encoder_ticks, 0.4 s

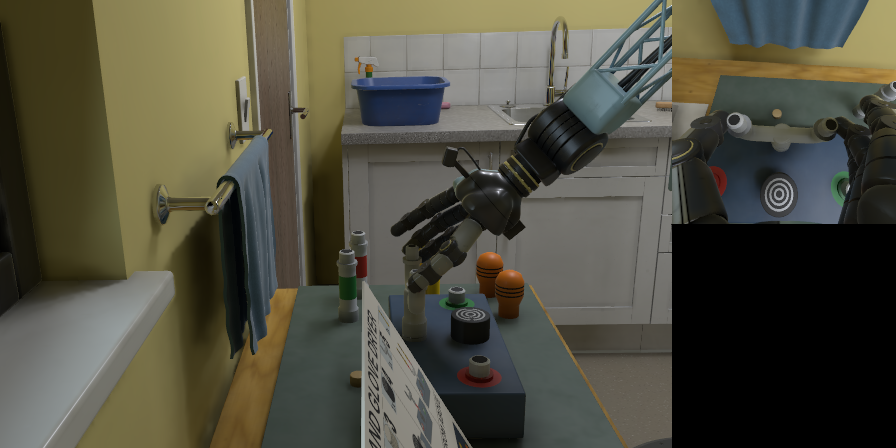R joints -56 46 -53 127 -9 -19 145, 753 50 209, 72 -23 -65, -31 -95 0, 122, tips 0 -75 176, 30 95 176, 0 70 178, -30 95 176. Torso joints 524. Camera 1135 987 577, -25 -92 -29, -96 27 -3
1406,2574,1445,3493,1945,1827,3693,122,0,-75,176,30,95,176,0,70,178,-30,95,176,524

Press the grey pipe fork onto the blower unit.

1416,2593,1458,3489,1956,1813,3694,107,0,-40,177,30,95,176,0,16,173,-30,95,176,523
